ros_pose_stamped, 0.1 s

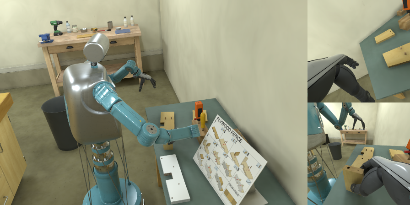R 380 -289 58, -58 29 -76, 44 90 1, 25, tips 15 27 124, 21 67 125, 5 68 125. L 443 218 189, 0 0 -100, -100 0 0, 96, tips 15 12 123, 21 -106 124, 4 -106 125. Base. Camera -149 -1523 1055, 30 83 -47, 92 -38 -8
right_pose: {position: {x: 0.3799, y: -0.2894, z: 0.0583}, orientation: {x: -0.210, y: -0.915, z: -0.080, w: 0.336}}
right_gripper: {position: 0.0248}
right_thumb: {thumb_x: 0.0154, thumb_y: 0.0275, thumb_z: 0.1236}
right_index: {index_x: 0.0208, index_y: 0.0670, index_z: 0.1250}
right_middle: {middle_x: 0.0045, middle_y: 0.0676, middle_z: 0.1249}
left_pose: {position: {x: 0.4435, y: 0.2182, z: 0.1894}, orientation: {x: 0.707, y: -0.707, z: 0.000, w: 0.000}}
left_gripper: {position: 0.0960}
left_thumb: {thumb_x: 0.0152, thumb_y: 0.0120, thumb_z: 0.1231}
left_index: {index_x: 0.0212, index_y: -0.1057, index_z: 0.1242}
left_middle: {middle_x: 0.0041, middle_y: -0.1062, middle_z: 0.1253}
base: {forward: 0.0000, left: 0.0000, turn_left: 0.000}

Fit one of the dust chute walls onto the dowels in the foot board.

right_pose: {position: {x: 0.3801, y: -0.2894, z: 0.0586}, orientation: {x: -0.210, y: -0.915, z: -0.080, w: 0.335}}
right_gripper: {position: 0.0102}
right_thumb: {thumb_x: 0.0154, thumb_y: 0.0365, thumb_z: 0.1246}
right_index: {index_x: 0.0208, index_y: 0.0570, index_z: 0.1260}
right_middle: {middle_x: 0.0045, middle_y: 0.0576, middle_z: 0.1259}
base: {forward: 0.0001, left: 0.0002, turn_left: 0.000}
